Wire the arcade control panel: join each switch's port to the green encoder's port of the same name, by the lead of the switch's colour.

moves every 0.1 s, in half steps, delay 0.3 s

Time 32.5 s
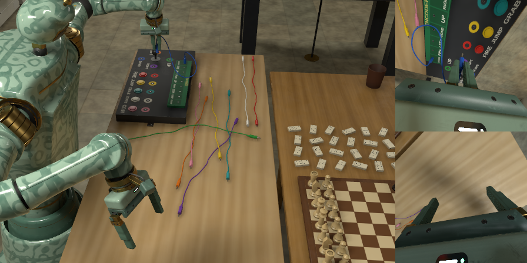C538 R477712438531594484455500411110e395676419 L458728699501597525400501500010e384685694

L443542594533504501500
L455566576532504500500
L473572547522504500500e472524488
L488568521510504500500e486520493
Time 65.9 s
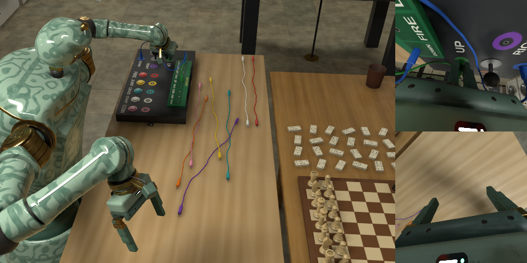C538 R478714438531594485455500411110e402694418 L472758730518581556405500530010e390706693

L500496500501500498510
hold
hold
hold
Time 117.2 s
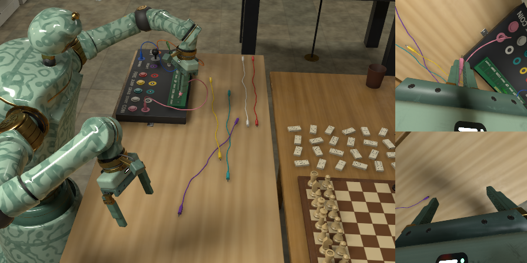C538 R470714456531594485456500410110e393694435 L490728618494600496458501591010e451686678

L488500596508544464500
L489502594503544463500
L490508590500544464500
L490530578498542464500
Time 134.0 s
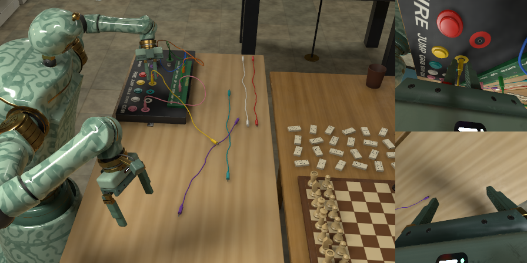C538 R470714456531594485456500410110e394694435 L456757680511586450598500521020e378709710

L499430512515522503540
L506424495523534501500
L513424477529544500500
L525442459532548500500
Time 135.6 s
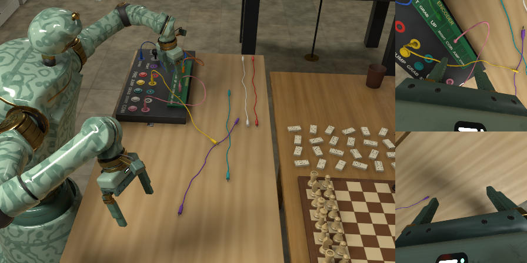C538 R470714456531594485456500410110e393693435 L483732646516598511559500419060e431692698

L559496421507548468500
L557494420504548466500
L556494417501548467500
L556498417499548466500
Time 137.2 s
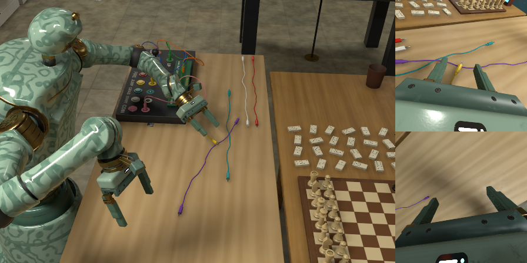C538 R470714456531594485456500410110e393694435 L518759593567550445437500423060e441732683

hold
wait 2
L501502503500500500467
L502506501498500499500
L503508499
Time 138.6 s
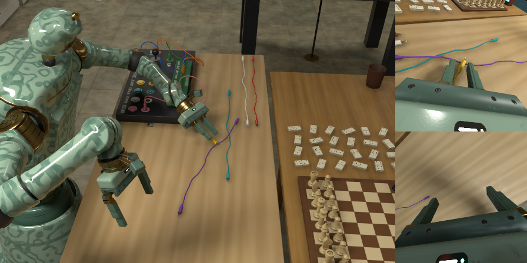C538 R470714456531594485456500410110e393693435 L519764593568547444437500422027e440735683

L504508498
L502506497
L501506496
L502506497
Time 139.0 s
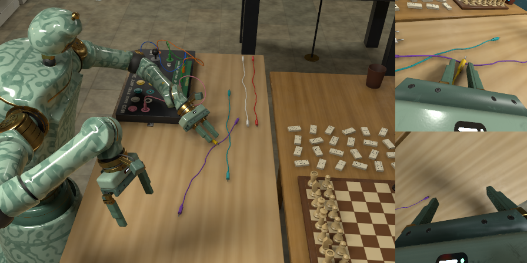C538 R470714456531594485456500410110e393693435 L520766592568548444437500422027e441736681

L502506497
L502506497
L500500500
hold
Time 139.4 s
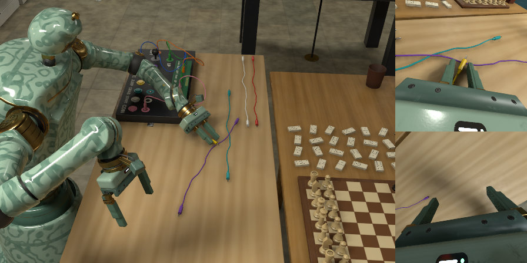C538 R470714456531594485456500410110e393693435 L521768591568547444437500422027e441737680

hold
hold
hold
hold
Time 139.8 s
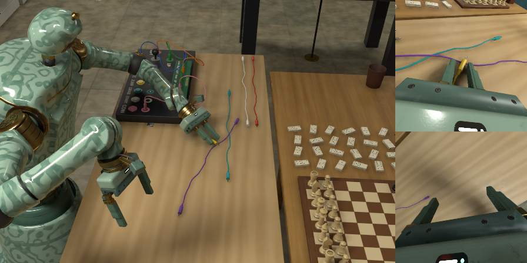C538 R470714456531594485456500410110e393694435 L521768591568547444437500422027e441737680

L500500500500500500473
hold
hold
hold
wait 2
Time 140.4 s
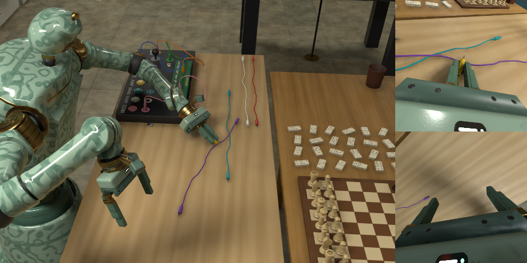C538 R469714456531594485456500410110e393693435 L521768591568547444437500422010e441737680

L499472502500498500500
L498444503502492504500
L497432508507476512500
L498436513511460520500
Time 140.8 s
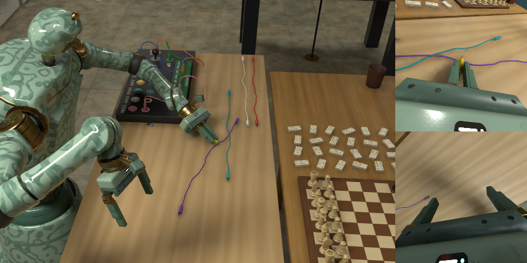C538 R469714456531594485456500410110e393693435 L521768591568547444437500422010e441737680

L498442518511450522500
L495448518512448525500
L495450518508446527500
L491450516505446528500
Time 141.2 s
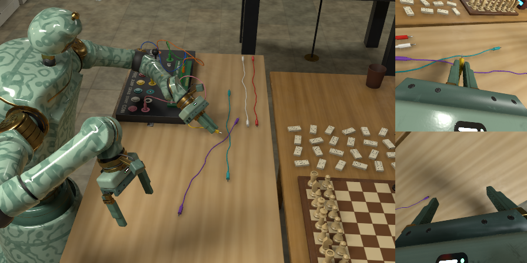C538 R469714456531594485456500410110e393693435 L521755593572555459451499413010e446732678

L490452518504448529500
L488452518502448528500
L484452520498446528500
L480456525495446528500
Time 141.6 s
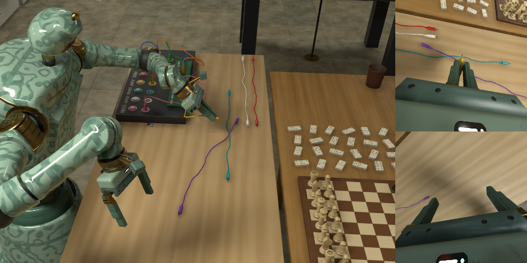C538 R470714456531594485456500410110e393693435 L520744597570571491489498401010e456725667

L476460532491448528500
L472464534489448527500
L468472539486448524500
L465478541483448525500
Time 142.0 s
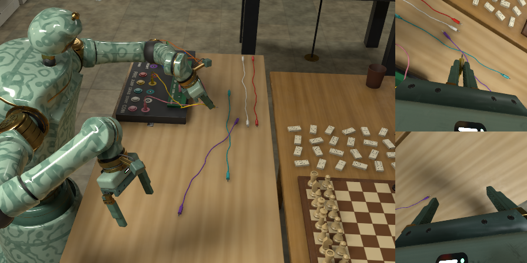C538 R470714456531594485456500410110e393693435 L517735601552584515528499404010e463710658

L463486543481448524500
L465492541479448520500
L467498541478448519500
L467500541477448516500
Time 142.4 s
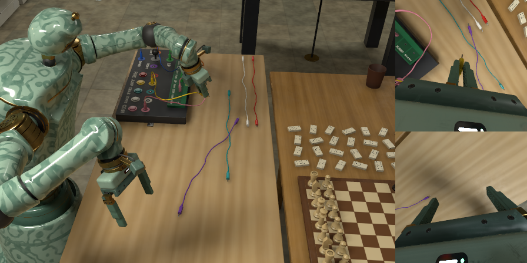C538 R470714456531594485456500410110e393693435 L509728611525595521567499426010e461691662

L467500541477450513500
L467498538473450511500
L468498539473448508500
L471498539472448505500
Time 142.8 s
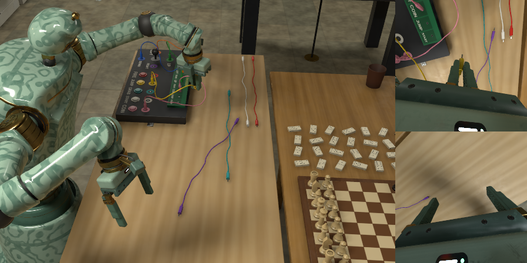C538 R470714456531594485456500410110e393694435 L503728619507599512589499454010e457688670

L474500538472450502500
L476500539473450501500
L476498539472450498500
L476498539473450494500
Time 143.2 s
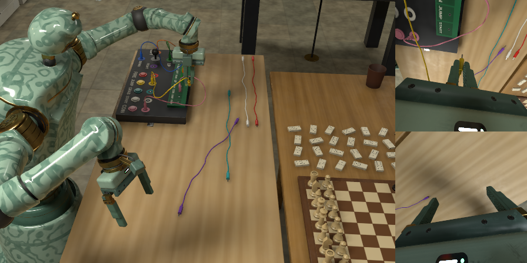C538 R470714456531594485456500410110e393694435 L496728627500600493600499492010e448690683

L477500540474450492500
L479506541475448490500
L483514539476448486500
L484520538477450484500
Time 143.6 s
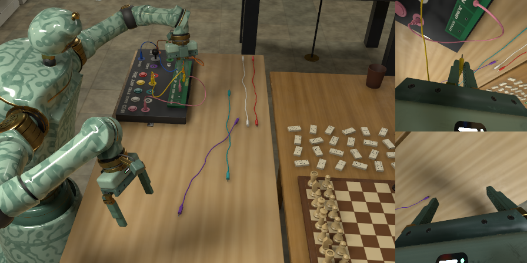C538 R470714456531594485456500410110e393694435 L491728636509596474595499531010e434694697

L487530533480452484500
L491542528482454483500
L494552520489466485500
L495556514494480491500
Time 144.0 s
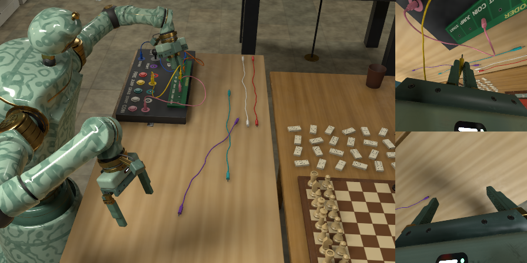C538 R470714456531594485456500410110e393694435 L487731645531588464575500566010e414699707

L497552508498490496500
L499542504
L499524502
hold
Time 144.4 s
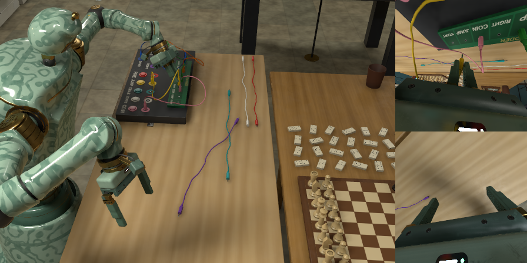C538 R469714456531594485456500410110e393693435 L486742649549581467556500583010e401701710

L497500501
hold
hold
L500506500
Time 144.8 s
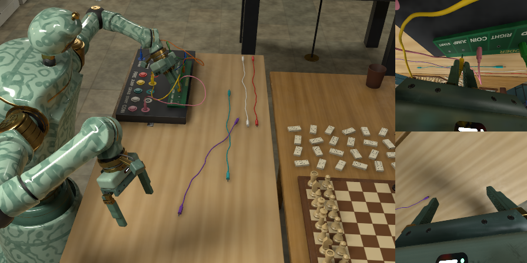C538 R470714456531594485456500410110e393693435 L485748650550580468554500584010e400702711

L501514498
L500514500
L500510500
L500508500
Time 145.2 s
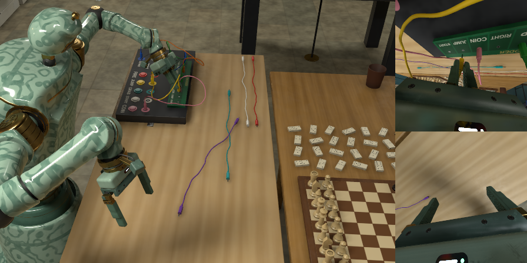C538 R469714456531594485456500410110e393693435 L485748650550581468554500584010e400702711

L498508499
L497508501
L497508501
hold
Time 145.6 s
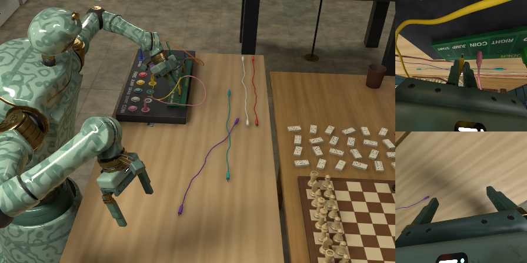C538 R469714456531594485456500410110e393693435 L486751650550581468554500584010e400702710

hold
hold
L498510499
L498518499
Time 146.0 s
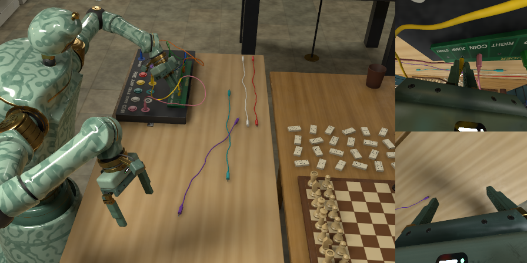C538 R470714456531594485456500410110e393693435 L486753650550580468554500584010e400702710

L498522499
L498524499
L497520501
hold
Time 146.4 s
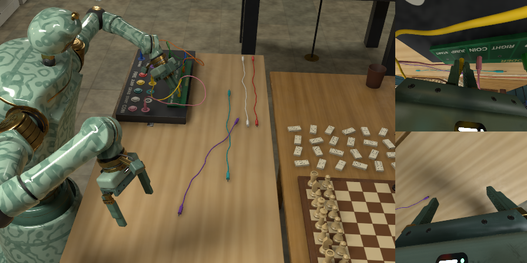C538 R469714456531594485456500410110e393693435 L486754650551580468554499584010e400702710

hold
hold
L498508499
L498498499
L498494499
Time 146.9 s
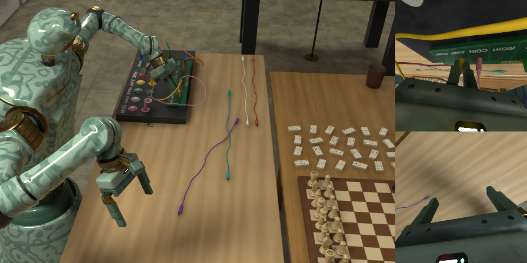C538 R469714456531594485456500410110e393693435 L486755650552579467554499584010e399702711

hold
hold
hold
hold
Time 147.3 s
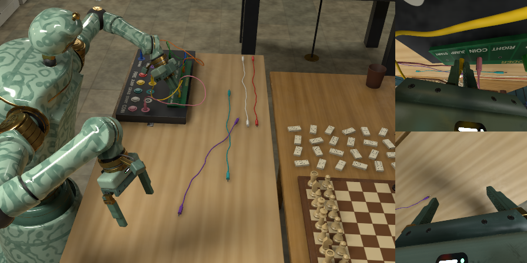C538 R470714456531594485456500410110e393694435 L486755650550581468554500584010e400702710

L498498499
hold
hold
hold
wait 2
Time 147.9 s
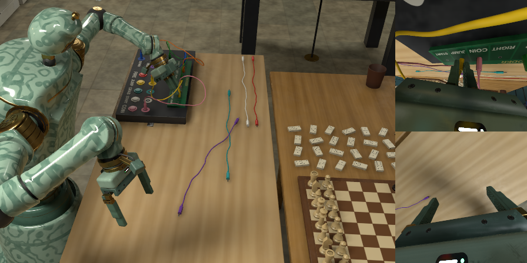C538 R470714456531594485456500410110e393693435 L486755650550581468554500584010e400702710

hold
hold
L500498500500500500510
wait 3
L496496502
L485478507
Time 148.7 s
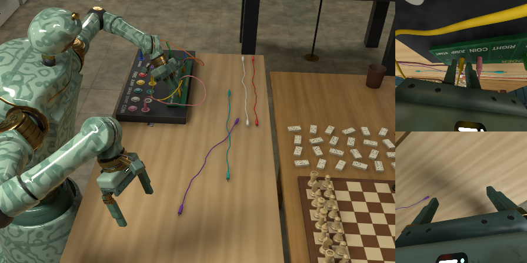C538 R469714456531594485456500410110e393693435 L486754650550581468554500584020e401702710

L480456511501504503500
L484440509506510509500
L493434503512518518537
L506432492519528525500
L520436482526536530500
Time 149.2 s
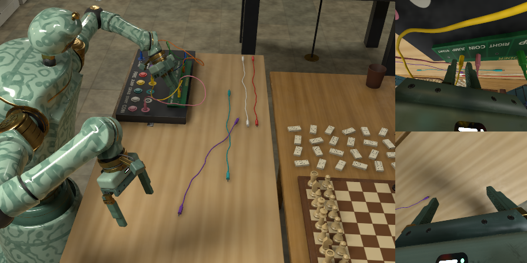C538 R469714456531594485456500410110e393693435 L483750651549581468555500583020e398701711

L539456471530540530500
L555476462534540528500e644476434
L561490460536540525500
L563496461539538522500
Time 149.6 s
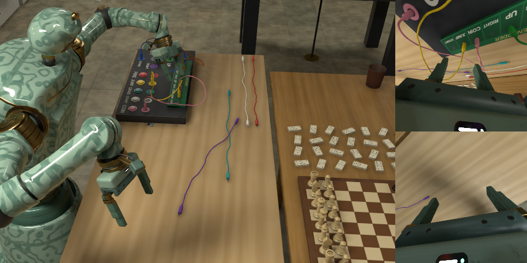C538 R469714456531594485456500410110e393693435 L484735650528592472570500571057e412701708

L565500462541538518500
L568498461542538517500
L566498463543538512500
L568496464542540509500
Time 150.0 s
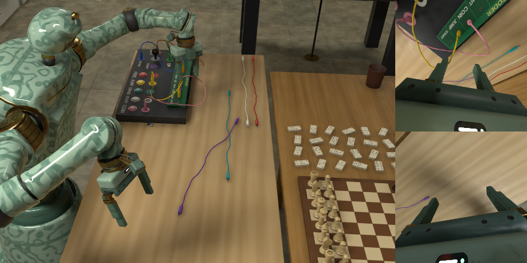C538 R470714456531594485456500410110e393693435 L497732642503600493588500547057e441695691

L571496464544540506500e554478375
L574498463545538502500e544490372
L575502464544538499500e532510374
L573512465544540496500e524530383
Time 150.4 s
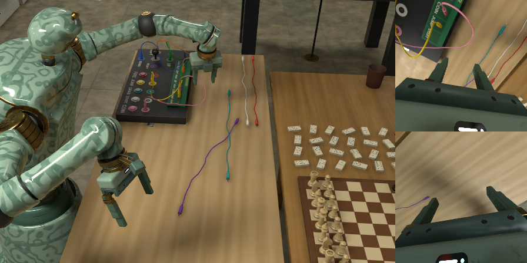C538 R470714456531594485456500410110e393693435 L512732634495597524598501519057e459689666

L566528467544540492500
L557546473544540489500
L544560482543540486500
L531570490542538485500
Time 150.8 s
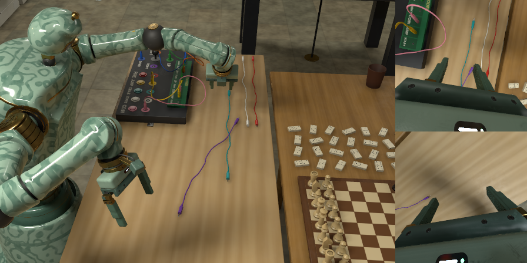C538 R470714456531594485456500410110e393693435 L528733627505584554600501490057e467690639

L522578493536534483500
L515580496526526486500
L507566497515516493500
L502546497
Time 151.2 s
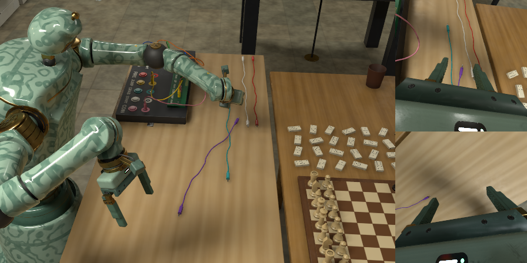C538 R470714456531594485456500410110e393693435 L538745622529562573593500463057e468703630

L501522498
L500506500
hold
hold
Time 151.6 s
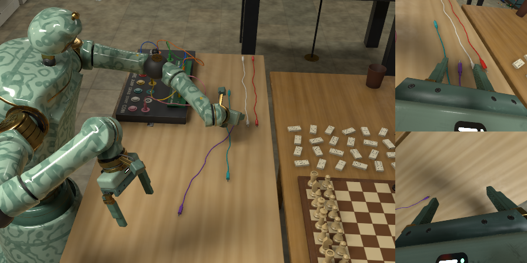C538 R470714456531594485456500410110e393693435 L541760622542550575587500451057e467712629

L497500501500500500466
L499502502
L501506503
L502508504499500497500
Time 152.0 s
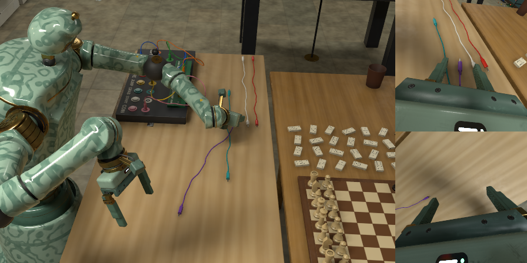C538 R470714456531594485456500410110e393693435 L541761622542550575587500451057e467713628

L502510504
L501510506500500500500
L502508504
L502508504
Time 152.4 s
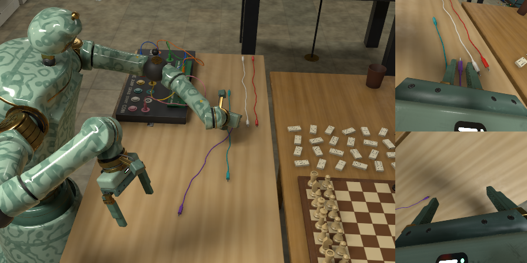C538 R470714456531594485456500410110e393693435 L541762622543550575587499451023e467714628

L502508504
L501508506
L501508506
L502508504
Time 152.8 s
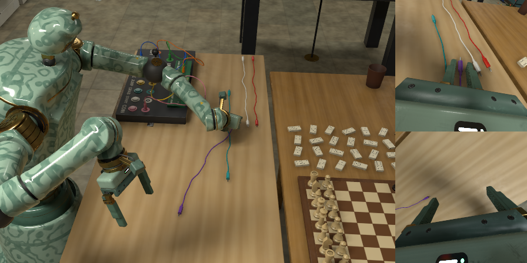C538 R470714456531594485456500410110e393693435 L542765623543550575587500451023e466715628

L503506502
L502506504
L502506504
L502506504
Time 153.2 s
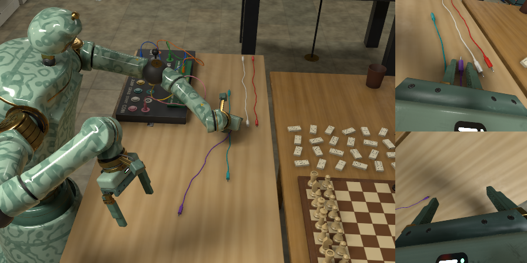C538 R470714456531594485456500410110e393693435 L542767624543550575587500451023e466716627

L499498502
hold
hold
L498498499
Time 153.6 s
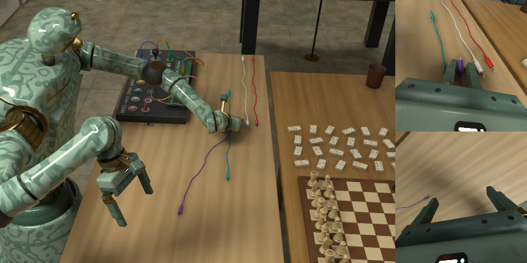C538 R469714456531594485456500410110e393693435 L543768625543550575587500451023e466717626

hold
hold
L499500502500500500477
hold
hold
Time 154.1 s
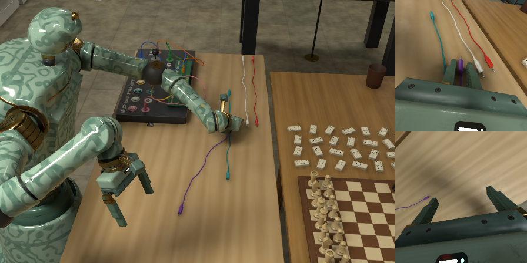C538 R470714456531594485456500410110e393693435 L543768625543550575587500451023e466717627

hold
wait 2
L497472501
L496444499496494502500
L489424505487480505500
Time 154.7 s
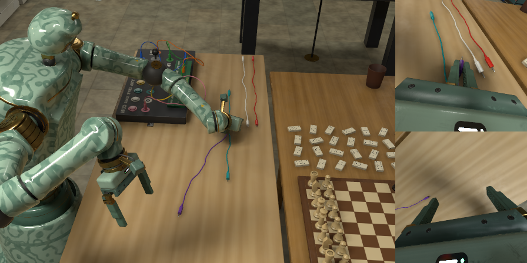C538 R470714456531594485456500410110e393693435 L543768625543550575587500451010e466717627

L484416506476466510500
L477414506467462513500
L471414504460464512500
L458412512456476511500e504432558
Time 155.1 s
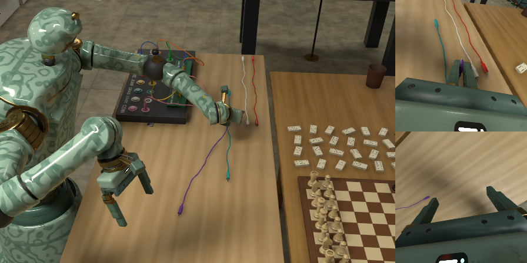C538 R470714456531594485456500410110e393693435 L541755625534557575592499460010e467709627

L443412519454486510500e495426606
L430428535456480508500e481422616
L423452545457466507500e470432611
L424476547459458503500
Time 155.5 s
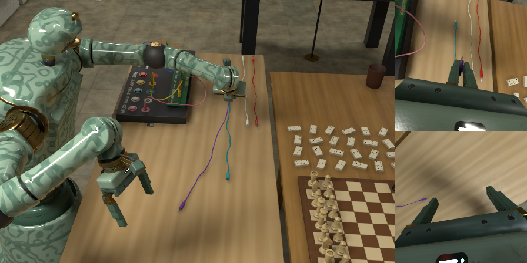C538 R470715456531594485456500410110e393693435 L536739626514577562598499480010e468699632

L428494548460456502500
L431502547462454498500
L435502545465452495500
L442502543467452492500
